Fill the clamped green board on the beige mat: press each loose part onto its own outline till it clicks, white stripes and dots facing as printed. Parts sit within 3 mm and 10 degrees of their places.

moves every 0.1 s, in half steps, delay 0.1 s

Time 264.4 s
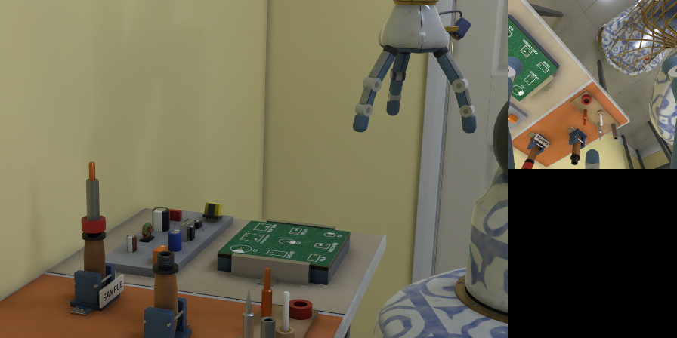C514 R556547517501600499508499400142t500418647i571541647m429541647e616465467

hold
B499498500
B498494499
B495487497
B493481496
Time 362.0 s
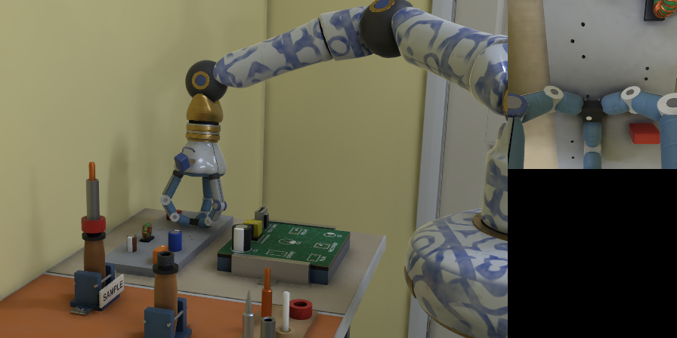C514 R480609586495598482430510571019t500481633i516509633m486508633e557521577

R500502500t500505497i492495495m506496496
Rt500518489i478487482m519489482
Rt500526480i470482467m528484467
R500496500t500525479i470482465m529484465
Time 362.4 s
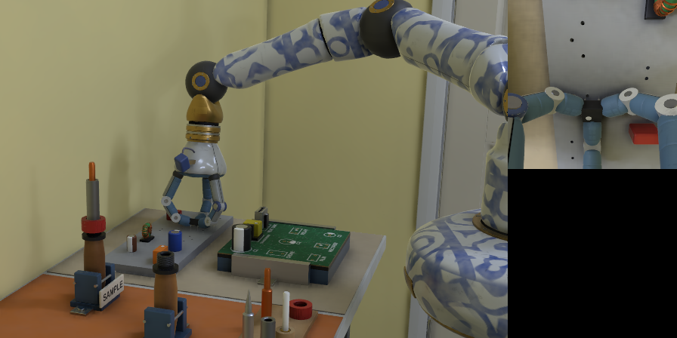C514 R480609586495598482430510571013t500484631i513509631m490506630e557521577

R498492500t500524480m527484467
R498488500t500524479i470481464m528483466
R498482500
R498478502i470481463m528483465
R498474502
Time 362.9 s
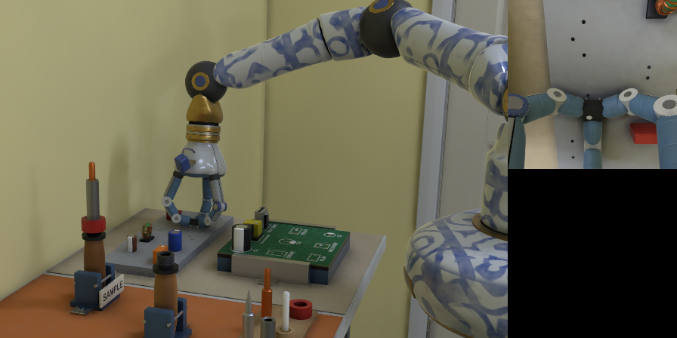C514 R480609586496598482430510571012t500484632i513509632m490506631e557521577

Rt500525477i470481462m528483463
hold
hold
R498474498510502500500
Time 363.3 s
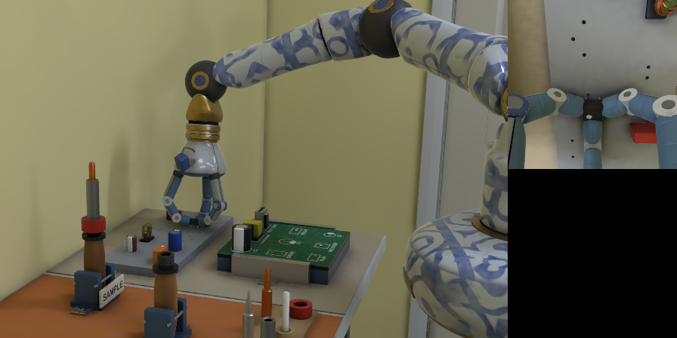C514 R480609586496598481430511571012t500484632i513509632m490506632e557521577

R496474496520502497500e487456480
R496474492524500495500
R496474492522500495500
R496474492516500497500
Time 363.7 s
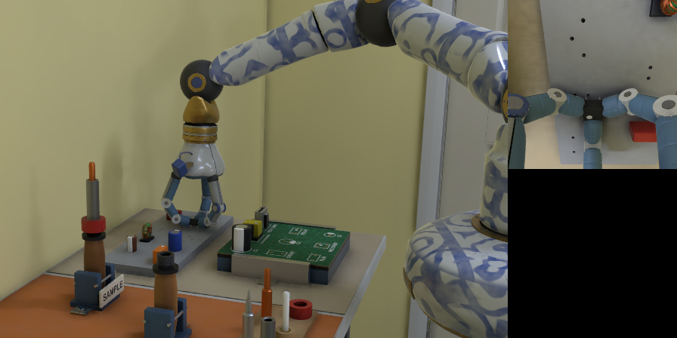C514 R480609586499600495430503572013t500485632i513509633m490507632e555515574

hold
hold
R498476498488502504500
R498476502474502509500
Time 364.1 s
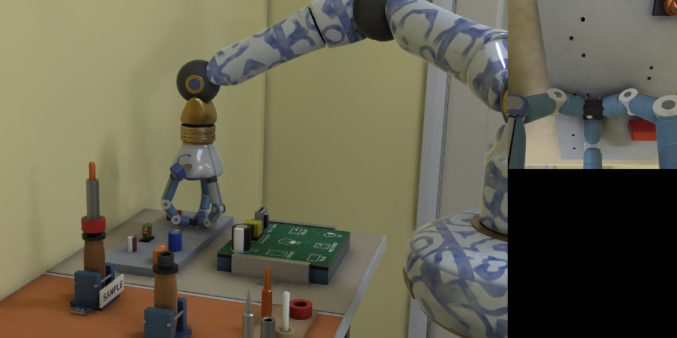C514 R480609586499600494431504572013t500485632i513510633m490506632e555515574

R500476506466500511500i470480460
R500478506470500511500
R498476500494500504500
R496476494520500497500i471480458m526485466
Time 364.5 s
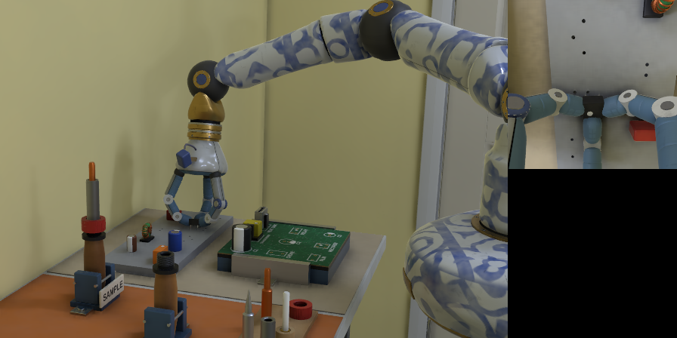C514 R480609586494597476430513570011t500485633i512510634m492505630e558522578

R496476488534500493500
R493476486530500493500
R496476490508500500500
R498478498482500507500
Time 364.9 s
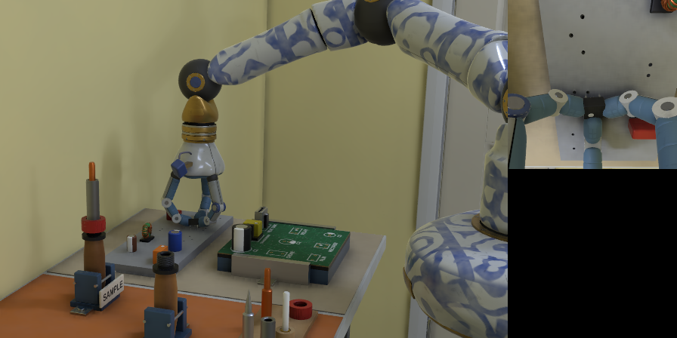C514 R480609587500600495431504572011t500486632i511511634m491506631e555515574

R500478502468500511500
R502478504470502511500
R500478498494502504500
R498478492520500497500
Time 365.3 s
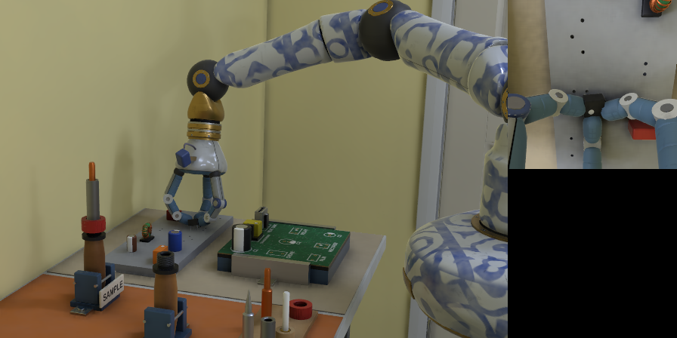C514 R480608587494597476431513571010t500485633i509513634m493504630e557522578

R495478486532500493500
R495478484530500493500
R498480490506500500500
R500480496482500507500
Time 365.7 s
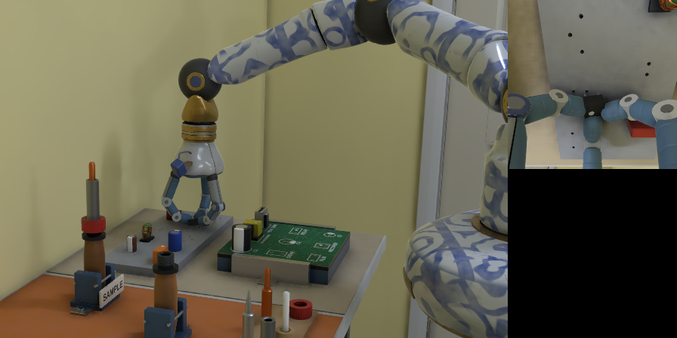C514 R480608587499600495431503572010t500486632i508514633m492505631e555515574

R502480502468500511500
R502480504468500511500
R502480502478500507500
hold
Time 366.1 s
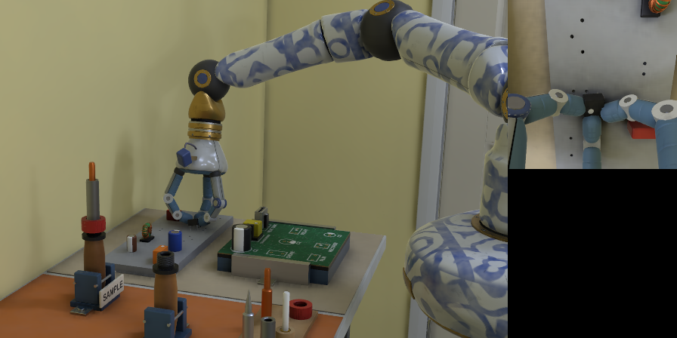C514 R480608587493596474430514570010t500485633i508513633m492504630e558523578

hold
R502484498t500520483i478480472m521488476
R502490500t500508494i491492492m509495493
R502494500t500499500i500500501m500500501
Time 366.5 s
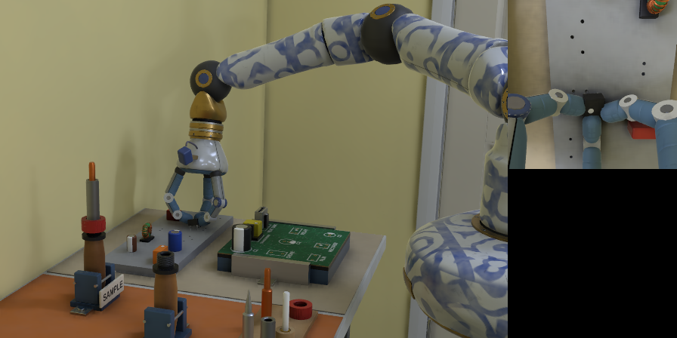C514 R480608587493596474430514570010t500485634i508513633m492504630e558523578

R502500500t500499500i501500500m499501500
Rt500499499i502501500m498501500
R502502500502502498500t500498498i502501499m497501499
R500502498506500498500t500495498i506501499m494503500
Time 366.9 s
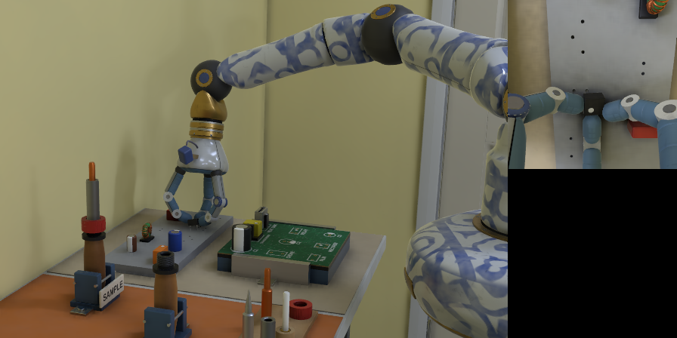C514 R480608587493596474430514570015t500482634i510515633m491505630e558523578

R498500494510500498500t500490498i512503499m489507501
R498500492510500498500t500492499i513500499m489507502
R498500494510500498500t500496500i508498500
R500500498506500498500
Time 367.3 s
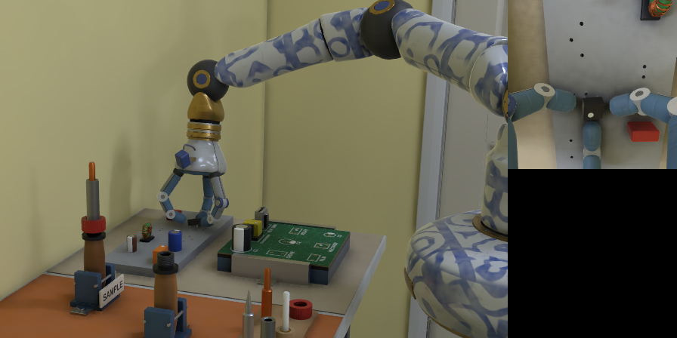C514 R480609586494598480430511571033t500473632i521516632m481511631e557521577

R500498500t500501501i500498501m498502501
hold
Rt500501500m499501501
R500500498500500498500t500504500i498498500m501499501
R498500500496502488500t500505500i496497500m504498501
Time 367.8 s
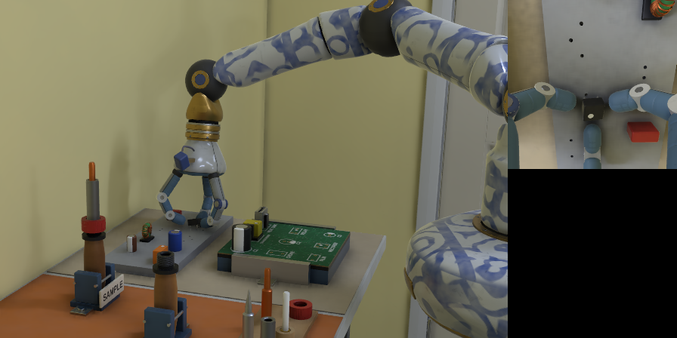C514 R480609586495598482430510571034t500474633i522513633m479512632e557520577

R498500500491504478500t500505500i496497500
R496502498489504474500t500504500i495497500m504498500
R498502498491504476500t500503500i495497500m504497500
R500502498495502484500t500503500i495497500m504497500
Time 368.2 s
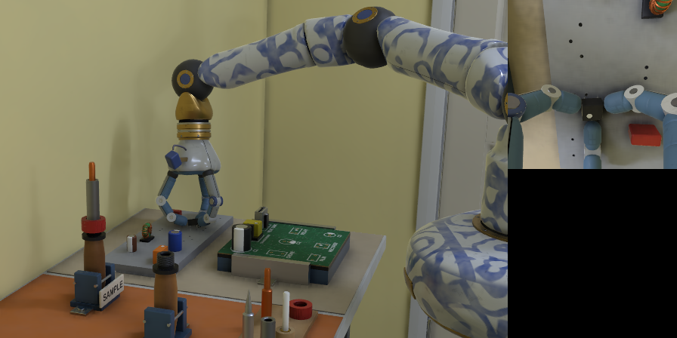C514 R479608586506597477434522572024t500480633i518510633m483510633e549526573

Rt500498499i499500499m504498500
Rm504498500
Rt500498500i501500499m504498500
Rt500505498i494496496m505497497
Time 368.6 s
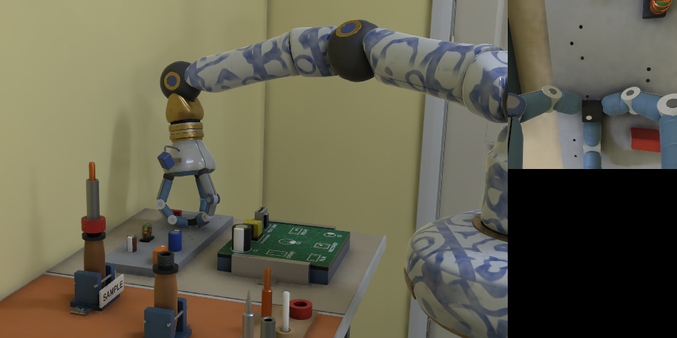C514 R479609586513596475436528572020t500479632i516510633m487507632e544530570

Rt500515492i481489486m516491486
R500498498t500522484i472484473m525486473
R500494500t500522482i472483469m527485469
R500488500t500521483i473483470m526485470
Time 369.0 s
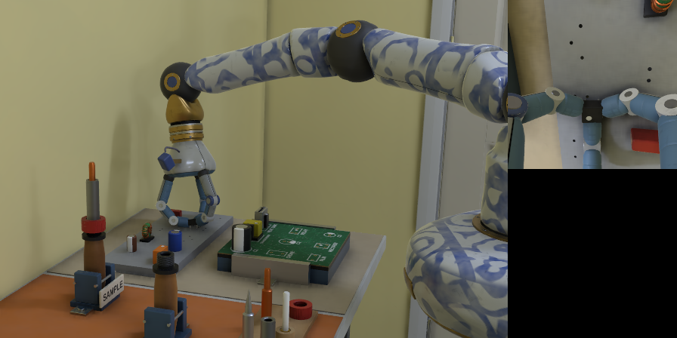C514 R480609586513596475436528572014t500484631i513509632m489506631e544530570

R498482502i473482470
R498478502
R498474502
R498474502500502502500
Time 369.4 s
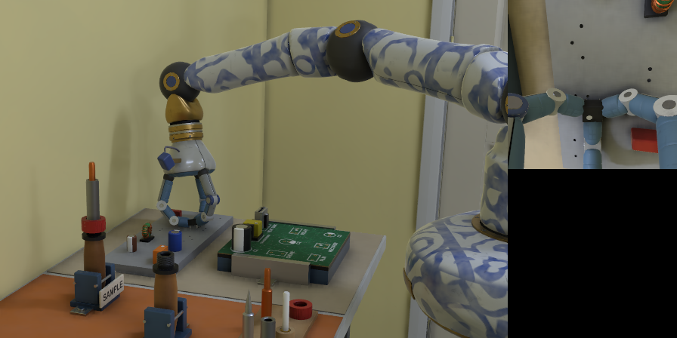C514 R480609586514596475436528572013t500484632i513509633m489506632e544529570

hold
Rt500521481i473482467
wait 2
R498476502506500504500
R498474500512500508500
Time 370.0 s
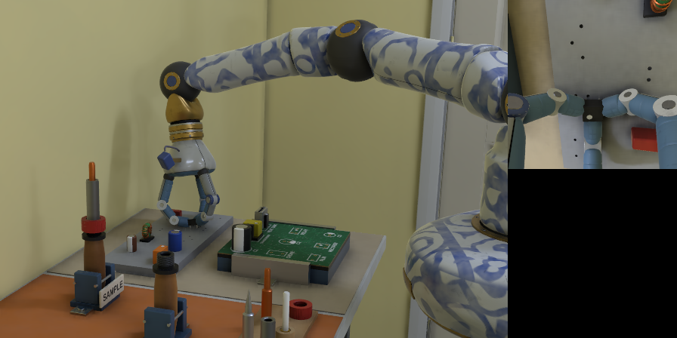C514 R480609586514596474437528572013t500484632i513509633m489507632e544529570

R500474498518500511500
R502474496523500513500
R502474494521500513500
R502474494516500511500
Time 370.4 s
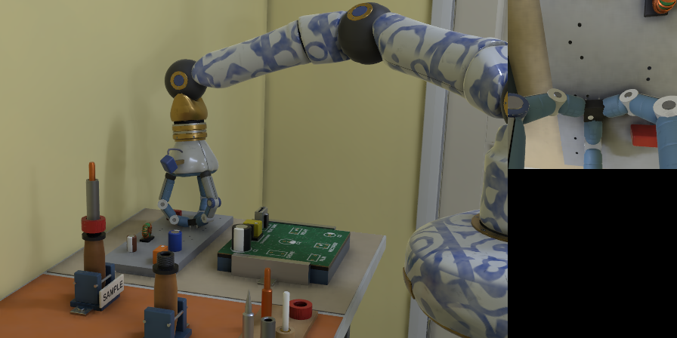C514 R480608586507599487435514575014t500485631i513511634m489508633e551519573

hold
Rt500520482i473480465m527483467
hold
hold
R500476496498494500500
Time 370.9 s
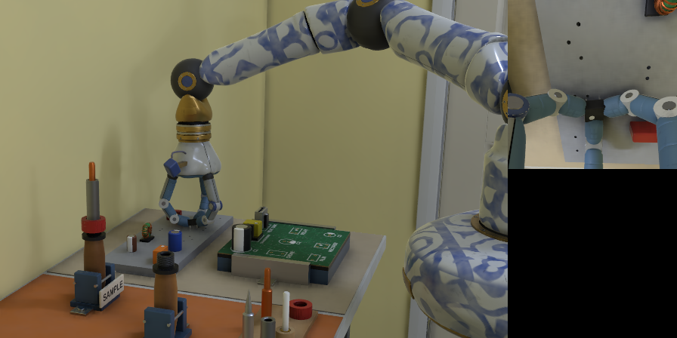C514 R480608586504600491435509575014t500485631i513511634m489508633e552517573

R500476498494486498500
R500476500490478494500
R500478502488472490500
R500478502490472490500
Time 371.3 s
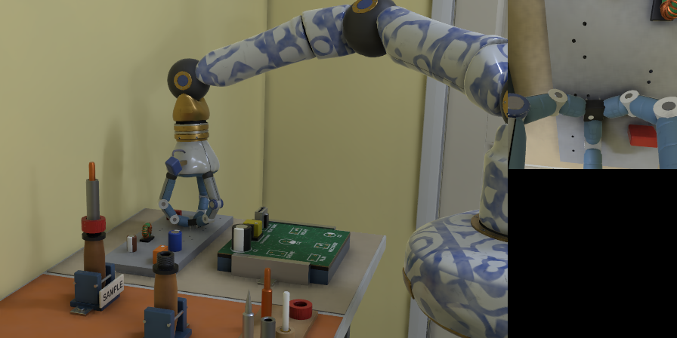C514 R480608586509599486427517566013t500485632i512512634m488507633e548523572

R502478502492480492500
R502478502496488496500
hold
hold
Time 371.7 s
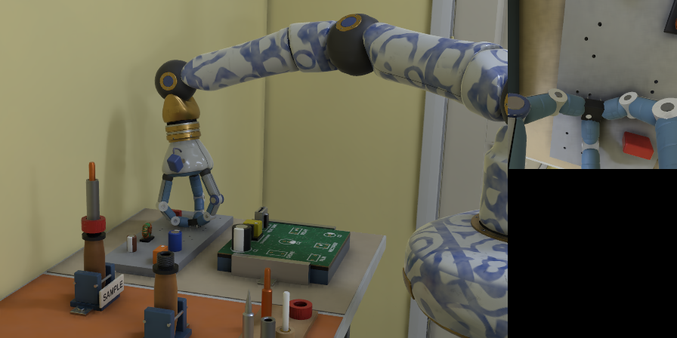C514 R479608586516597482421523556013t500485633i510512634m487505633e544527569

R502478500500504500500
R502478502500512500500
R502478502500522502500
R502478500500528502500
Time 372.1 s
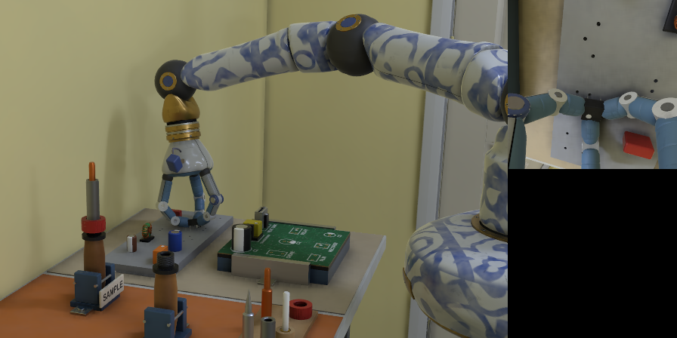C514 R479608586516597481423524559013t500485633i510511634m488505633e544527570

R500478500498534502500
R498478500498538502500
R498476498500538502500
R496476498500534502500
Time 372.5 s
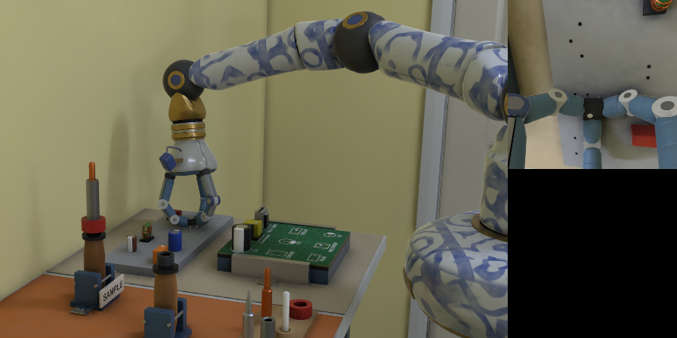C514 R480608586509597478441524577012t500485633i513510634m491506632e548525572

R496478498500526502500e508478502
R494478496500520502500
hold
hold
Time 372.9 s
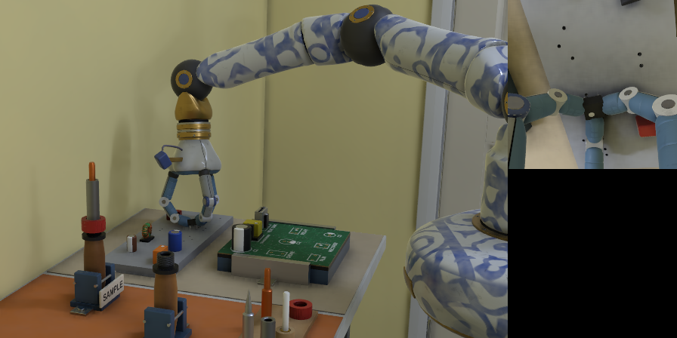C514 R480608586506597477455523586012t500485633i515509635m492507632e550523573

hold
R496482498t500511491i482489484m514490486
R498488498t500499500i499500500m501500500
R500494500i500501500m499500500
R502500500t500499499i500501500m498501500
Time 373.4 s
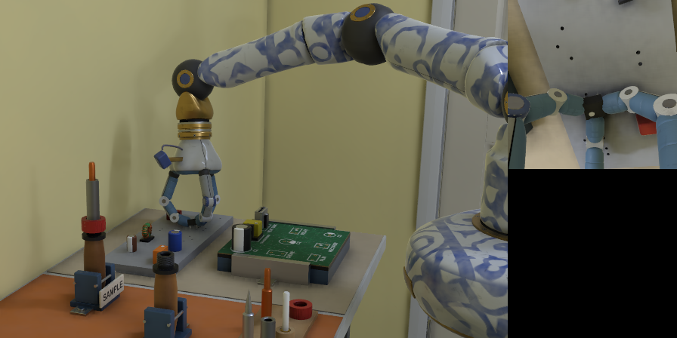C514 R480608586505597477455523586015t500483634i516509636m492508633e550523573

R502502498504496502500t500499498i501500499m498501499
R500502496510488502500t500498498i501501499m497501499
R496502494516478503500t500493499i506503498m491504500
R494502492518474505500t500486500i511505497m486506500
